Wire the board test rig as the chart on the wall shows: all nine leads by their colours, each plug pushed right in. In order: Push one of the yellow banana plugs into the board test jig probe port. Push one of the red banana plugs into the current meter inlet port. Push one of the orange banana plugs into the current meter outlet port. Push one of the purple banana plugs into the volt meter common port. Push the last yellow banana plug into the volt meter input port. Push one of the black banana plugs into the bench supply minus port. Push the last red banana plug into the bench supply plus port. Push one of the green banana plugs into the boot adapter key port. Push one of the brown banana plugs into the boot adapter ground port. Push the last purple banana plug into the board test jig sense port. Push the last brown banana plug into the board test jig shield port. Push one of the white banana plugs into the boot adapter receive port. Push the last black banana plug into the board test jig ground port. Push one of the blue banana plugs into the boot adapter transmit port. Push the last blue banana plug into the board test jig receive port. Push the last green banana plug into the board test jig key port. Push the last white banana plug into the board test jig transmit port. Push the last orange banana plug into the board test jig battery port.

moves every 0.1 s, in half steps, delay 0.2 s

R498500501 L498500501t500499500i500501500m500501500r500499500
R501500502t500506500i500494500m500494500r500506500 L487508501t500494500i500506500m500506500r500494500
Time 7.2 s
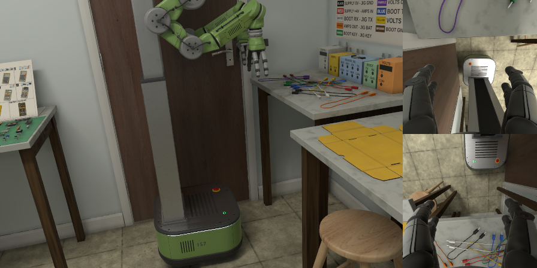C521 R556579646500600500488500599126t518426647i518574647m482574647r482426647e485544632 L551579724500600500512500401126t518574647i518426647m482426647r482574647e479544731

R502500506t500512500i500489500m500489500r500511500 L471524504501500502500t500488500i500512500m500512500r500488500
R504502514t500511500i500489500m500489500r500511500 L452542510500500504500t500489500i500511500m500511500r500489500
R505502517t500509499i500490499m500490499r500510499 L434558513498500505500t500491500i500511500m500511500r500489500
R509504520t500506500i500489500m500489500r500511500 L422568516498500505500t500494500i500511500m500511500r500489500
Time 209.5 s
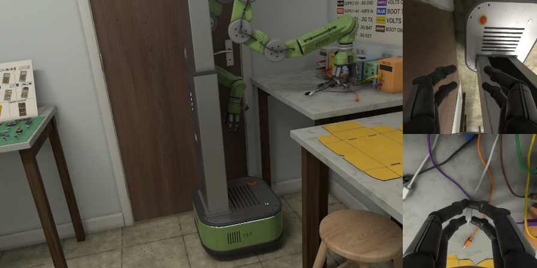C521 R650603638500600501599500511000t520493645i518504642m482507644r482487646e575558642 L526676739476597496518500402050t518533646i518467646m482467646r482533646e484564740

R478524490500546500500
R486516493500524500500
Rt498523485i500472482m500467478r500539475
Rt498518490i500479489m500474486r500532483
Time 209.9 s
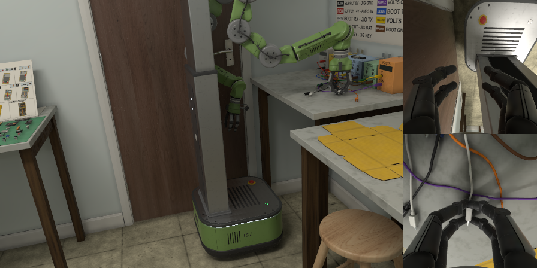C521 R644610636500600500592500460000t520492645i518504642m482507644r482487646e569563642 L526676739476597496518500402050t518533646i518467646m482467646r482533646e484564740

hold
Rm500474485
Rr500533482
R496500495i500478488
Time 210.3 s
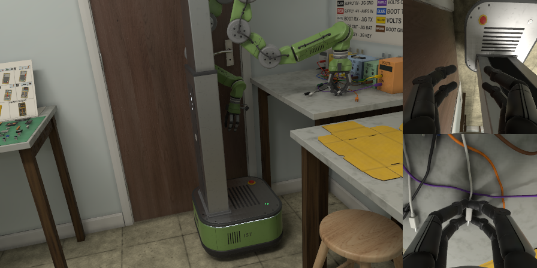C521 R644610635501600500591500459000t520492646i518504642m482508645r482487647e569564642 L526676739476597496518500402050t518533646i518467646m482467646r482533646e484564740

R492498486
R489498481
R492502482
R494502487
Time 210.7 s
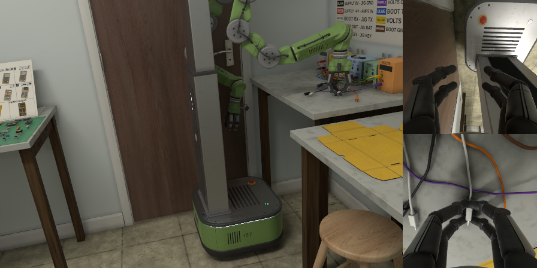C521 R643610634500600500591500459000t520492646i518504642m482508645r482487647e568564642 L526676739476597496518500402050t518533646i518467646m482467646r482533646e484564740

R497500493
Rt498521487i500475485m500470481r500537478
Rt499520489i500477487m500472483r500535480
Rr500534481
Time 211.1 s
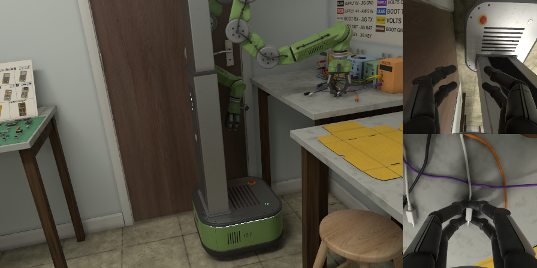C521 R642610631501600500591500459000t520492646i518504642m482508645r482487647e567564642 L526676739476597496518500402050t518533646i518467646m482467646r482533646e484564740

Rt498518490i500478488m500473485r500533482
hold
Rt499515492i500483491m500478488r500528485
Rt499504497i500496499m500492496r500514494
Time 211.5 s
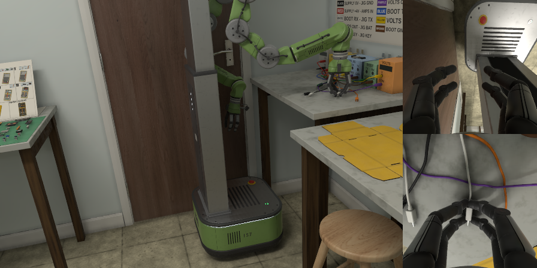C521 R642610631500600500591500459000t520492646i518504643m482508645r482487647e567564642 L526676739476597496518500402050t518533646i518467646m482467646r482533646e484564740

Rt499493500i500510503m500507501r500499499
Rt499490501i500514504m500510501r500495500
Rt499488502i500515503m500510501r500494500
Rt499495501i500512502
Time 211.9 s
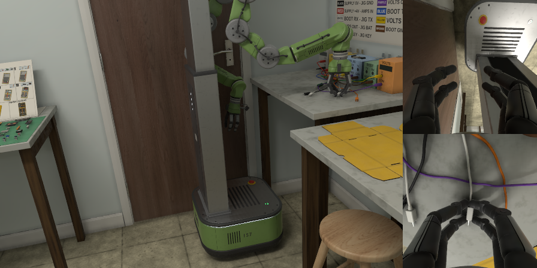C521 R642610631500600500591500459004t519489645i518509644m482512646r482486646e567564642 L526676739476597496518500402050t518533646i518467646m482467646r482533646e484564740

Ri500505501m500502500r500498500
Rt500501500i500499500
Rm500499500
Ri500497500
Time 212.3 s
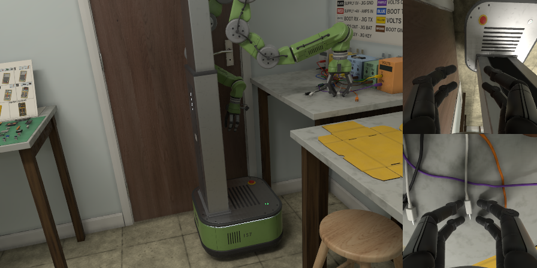C521 R642610631500600500591500459023t518482647i518520647m482519647r482482647e567564642 L526676739476597496518500402050t518533646i518467646m482467646r482533646e484564740

R503498507
R506498515
R509498520
R510498522
R505498517
